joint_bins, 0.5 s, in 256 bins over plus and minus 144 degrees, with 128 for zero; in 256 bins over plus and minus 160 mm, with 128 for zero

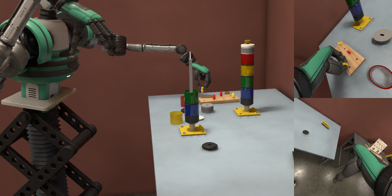R joints 29 73 29 120 82 -109 22, 380 -399 426, 0 0 -100, 100 0 0, 96, tips 15 -12 123, 21 106 124, 4 106 125, -13 107 122, -28 104 102. L joints 46 63 -36 57 80 -49 -19, 571 574 75, 0 0 -100, -100 -2 0, 5, tips 16 -37 124, 24 -57 126, 7 -57 126, -10 -40 63, -21 -39 57. Torso joints 238. Base. Camera 779 -1394 580, -24 93 -27, 97 23 -6

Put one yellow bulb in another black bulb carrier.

128 128 128 128 128 128 128 255 128 128 128 128 128 128 128 128 128 128 128 128 128 128 128 132 132 128 145 120 119 146 0 128 128 128 128 128 128 128 128 128 128 128 125 128 128 125 128 128 128 128
